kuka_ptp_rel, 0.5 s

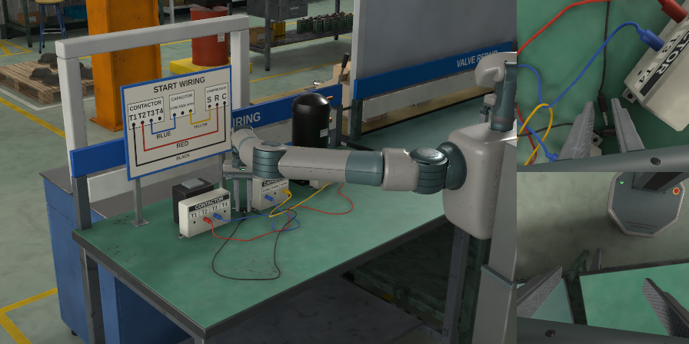R joints 98 59 -58 141 -56 109 -90, 343 -279 256, 0 0 -100, 0 100 0, 128. L joints 94 62 -101 78 94 -83 -15, 631 546 45, 0 0 -100, 50 86 0, 28. Torso joints 680. Base. Camera -1347 1407 1066, 84 -39 -38, -42 -91 0

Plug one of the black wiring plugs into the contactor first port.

L: PTP_REL {A1 -1.18, A2 -0.19, A3 -1.33, A4 0.13, A5 -0.53, A6 2.46, A7 1.05}
